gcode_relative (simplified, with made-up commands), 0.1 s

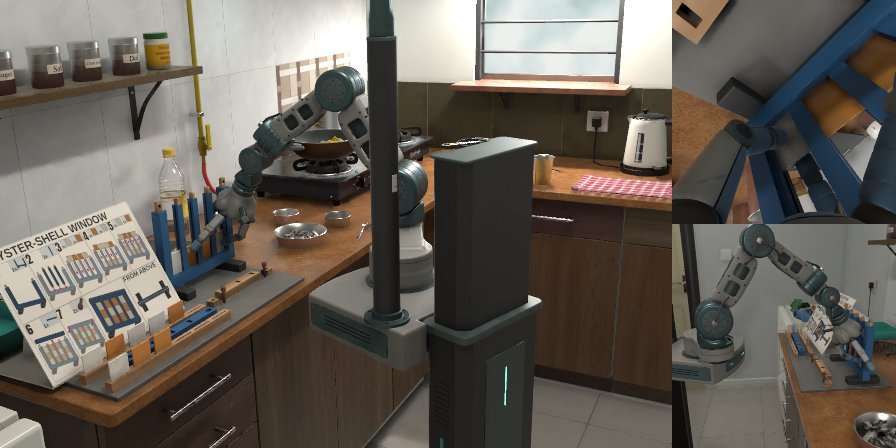R 629 93 925, 47 17 -87, 81 30 50, 18, tips 0 -9 157, 126 0 136, 0 28 157, -127 0 135. Base. Camera -1015 1099 1548, 73 -62 -30, -66 -75 -4

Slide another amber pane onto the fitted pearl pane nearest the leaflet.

G91 G1 X0.0 Y0.0 Z0.0 A0.0 B0.0 C0.0 S14.0
M100 (thumb) 0.0 1.3 -0.8
